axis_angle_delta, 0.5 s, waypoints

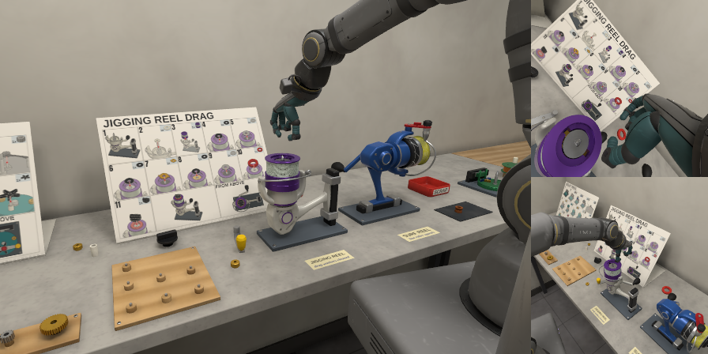R 507 187 225, 0 0 -100, 96 29 0, 20, tips 14 16 91, 14 63 92, 5 36 62. Base. Camera -198 400 390, 92 -22 -33, -23 -97 -1

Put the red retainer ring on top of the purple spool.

position: 15.8 -7.6 -11.1; rotation: 0.03 0.00 -1.00 16.3; gripper: 2.1; thumb: 0.0 0.0 0.0; index: 0.0 0.0 0.0; middle: 0.0 0.0 0.0
